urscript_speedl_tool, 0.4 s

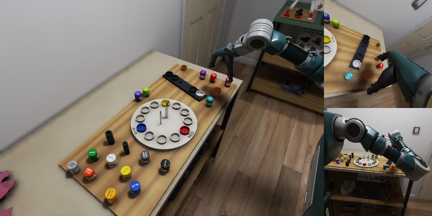R 241 458 674, 0 100 0, -48 0 88, 96, tips 15 -12 123, 23 105 124, 6 106 125, -10 40 66, -21 39 60. Base. Camera 609, -1 71 71, 100 1 0

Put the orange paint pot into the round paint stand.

speedl(in_tool([-0.019, 0.000, 0.128, 0.01, 0.02, -0.02]), a=5)
rq_move(76)
set_thumb([0.001, 0.042, 0.002])
set_index([0.001, -0.044, 0.002])
set_middle([0.000, -0.041, 0.000])
set_ring([0.000, 0.000, 0.000])
set_little([0.000, 0.000, 0.000])
set_base([0.000, 0.000, 0.000])
